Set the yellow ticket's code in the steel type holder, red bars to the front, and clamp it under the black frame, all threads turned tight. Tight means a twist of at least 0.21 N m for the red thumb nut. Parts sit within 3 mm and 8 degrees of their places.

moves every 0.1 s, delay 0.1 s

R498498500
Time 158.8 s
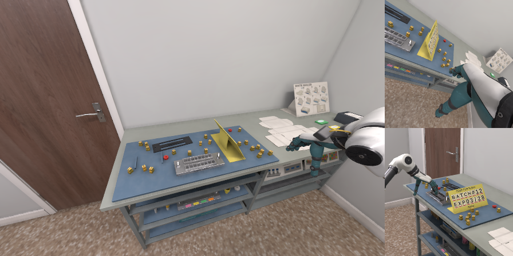C532 R595578329500600500500500600096t515488623i521606624m504606625r487607622l472604602e623572242 E500527

R498496500
R498491500e499497501
R499483500e496496504
R499476500e493493506
R498473500e490493510
R498468500e488491513
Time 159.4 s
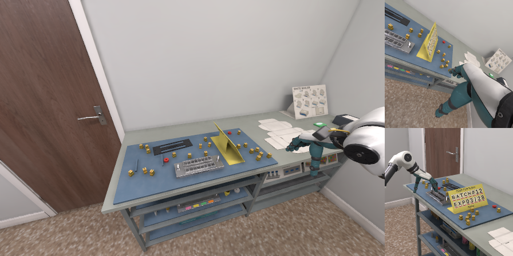C531 R595577330500600500500500600096t515488623i521606624m504606625r487607622l472604602e621575245 E500527

R498466500e488489514
R498468500e490485511
R498472500e493482506
R498474500e495481502
R499475500e496480501
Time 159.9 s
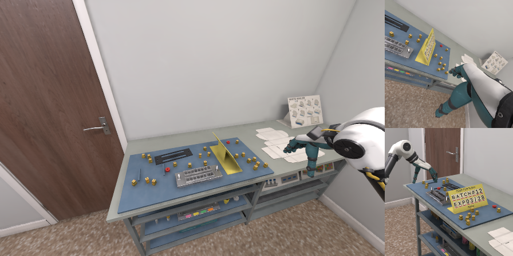C529 R595577335500600500500500600096t515488623i521606624m504606625r487607622l472604602e615585257 E500527

R499475501e496480501
R498474501e496479501
R498473501e497477501
R498474500e499476498
R498476500e499476498
